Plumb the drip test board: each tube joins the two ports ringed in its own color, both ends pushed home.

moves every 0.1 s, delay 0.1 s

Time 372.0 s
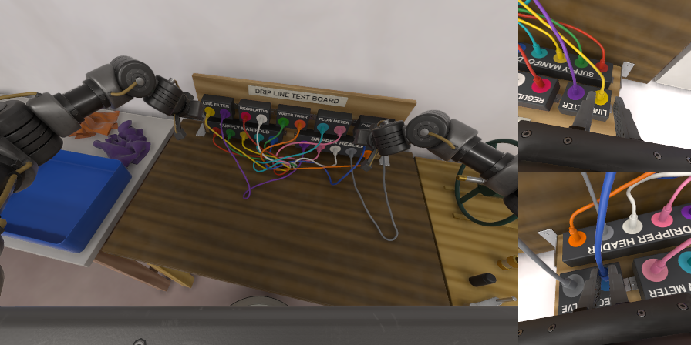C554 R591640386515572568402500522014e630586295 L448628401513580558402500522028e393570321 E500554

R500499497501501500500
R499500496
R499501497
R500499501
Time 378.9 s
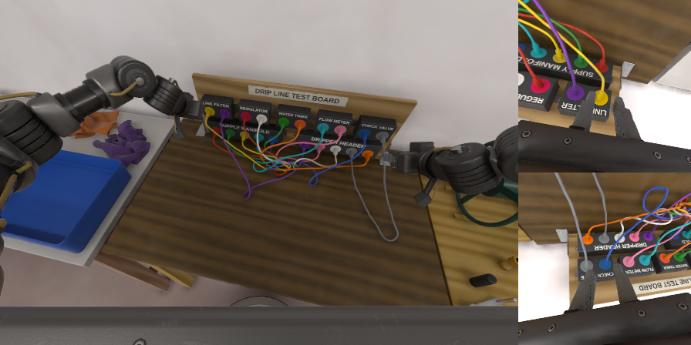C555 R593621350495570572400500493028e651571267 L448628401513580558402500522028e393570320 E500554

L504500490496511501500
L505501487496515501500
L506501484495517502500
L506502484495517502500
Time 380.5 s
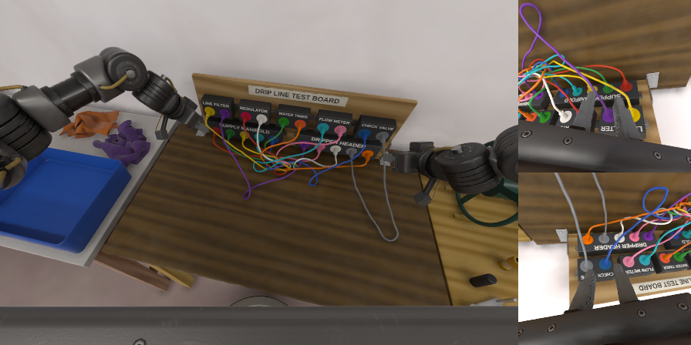C555 R593621350495570572400500493028e651571267 L453629388531588536424500565028e390566319 E500554

hold
hold
hold
hold
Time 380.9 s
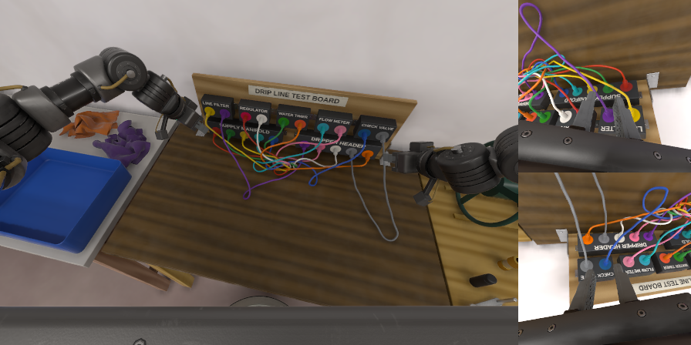C555 R593621350495570572400500493028e651571267 L453629388530588536424500565028e390566320 E500554

hold
hold
hold
hold
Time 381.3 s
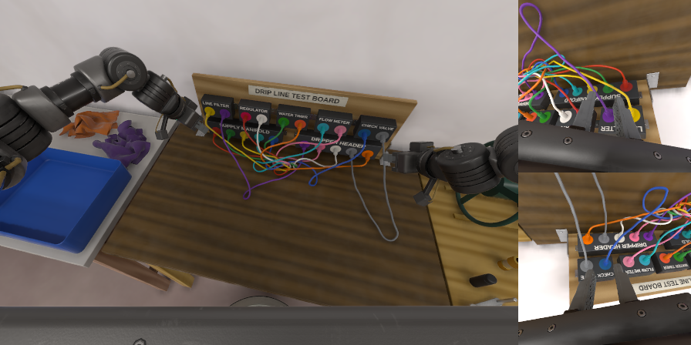C555 R593621350495570572400500493028e651571267 L453629388530588536424500565028e390566320 E500554

done
